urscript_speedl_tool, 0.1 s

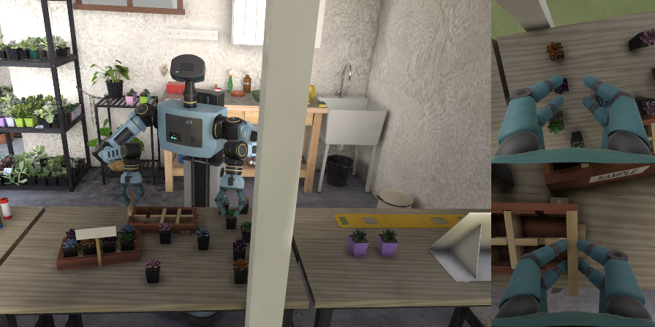R -443 791 1397, 2 97 -26, -100 0 -10, 9, tips 19 -13 130, 19 12 130, -19 12 130, -19 -13 130. L -22 676 1157, -4 93 -37, -100 -1 10, 29, tips 19 22 131, 19 -22 131, -19 -23 131, -19 23 131. Base. Camera 886, 2 39 92, 100 -5 0

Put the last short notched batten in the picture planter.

speedl(in_tool([0.004, -0.133, 0.050, -0.02, -0.01, 0.06]), a=5) # right
rq_move(255) # right
set_thumb([0.000, 0.000, 0.000]) # right
set_index([0.000, 0.000, 0.000]) # right
set_middle([0.000, 0.000, 0.000]) # right
set_ring([0.000, 0.000, 0.000]) # right
speedl(in_tool([0.000, 0.000, 0.000, 0.00, 0.00, 0.00]), a=5) # left
rq_move(190) # left
set_thumb([0.000, 0.000, 0.000]) # left
set_index([0.000, 0.000, 0.000]) # left
set_middle([0.000, 0.000, 0.000]) # left
set_ring([0.000, 0.000, 0.000]) # left
set_base([0.000, 0.000, 0.00])
